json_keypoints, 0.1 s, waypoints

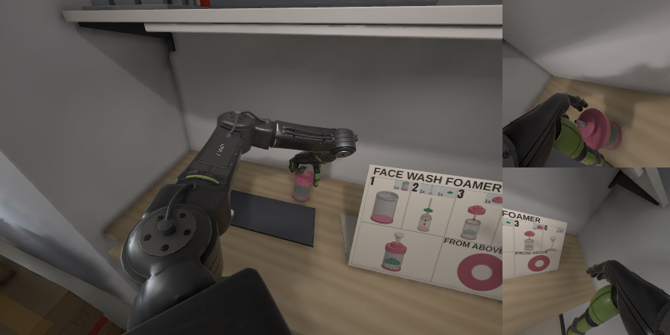R 546 -162 358, 0 0 -100, 100 0 0, 96, tips 15 -12 123, 21 106 124, 4 106 125, -13 107 122, -28 104 102. L 498 469 108, 0 -1 -100, 14 -99 1, 91, tips 16 6 124, 24 -100 126, 7 -100 126, -10 -40 66, -22 -39 59. Base. Head 62 38. Camera 65 77 580, 37 69 -62, 88 -47 0
{"right": {"points": [545.9, -161.4, 477.7, 487.6, -161.5, 357.9, 603.6, -161.6, 357.6], "thumb": [15.0, -12.0, 123.1], "index": [21.1, 105.7, 124.2], "middle": [4.0, 106.3, 125.3], "ring": [-12.5, 106.7, 121.6], "little": [-28.1, 104.4, 102.2]}, "left": {"points": [498.2, 470.0, 228.2, 505.9, 414.0, 108.6, 489.9, 524.3, 107.9], "thumb": [15.5, 6.3, 124.3], "index": [23.9, -100.3, 125.6], "middle": [6.6, -100.1, 125.8], "ring": [-9.7, -40.3, 65.9], "little": [-21.6, -39.3, 59.1]}, "base": [0.0, 0.0, 0.000], "head": [1.082, 0.664]}

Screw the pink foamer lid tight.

{"right": {"points": [545.7, -160.9, 478.2, 487.4, -160.8, 358.4, 603.4, -160.8, 358.1]}, "left": {"points": [499.4, 468.7, 229.5, 531.3, 423.1, 109.3, 463.9, 512.3, 109.6], "thumb": [15.4, 6.3, 124.2], "index": [23.8, -100.8, 125.4], "middle": [6.6, -99.9, 125.9], "ring": [-9.8, -41.2, 65.4], "little": [-21.1, -39.1, 58.2]}, "base": [-0.2, -0.1, 0.000], "head": [1.072, 0.663]}
